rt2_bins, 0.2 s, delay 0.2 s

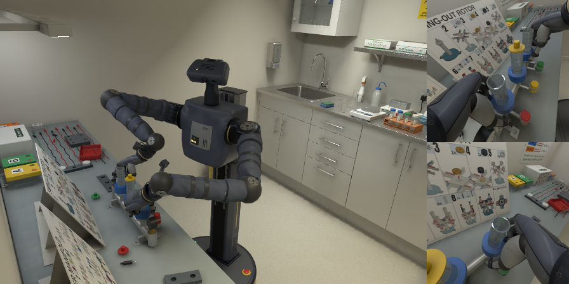R 500 -86 108, 39 13 -91, 29 -96 -1, 43, tips 15 7 124, 15 87 126, 6 44 74, -10 40 64, -21 38 58. L 569 114 108, -36 -20 -91, -51 86 1, 43, tips 15 -7 124, 15 -87 125, 6 -43 74, -10 -40 65, -21 -39 59. Base. Camera 1217 929 793, -73 -57 -38, -63 78 4

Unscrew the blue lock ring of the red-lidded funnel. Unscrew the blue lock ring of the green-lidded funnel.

0 128 129 128 128 128 106 163 128 131 128 128 125 128 128 128 128 128 128 128 128 128 128 128 128 128 129 129 106 164 128 125 128 128 131 128 128 128 128 128 128 128 128 128 128 128 128 128
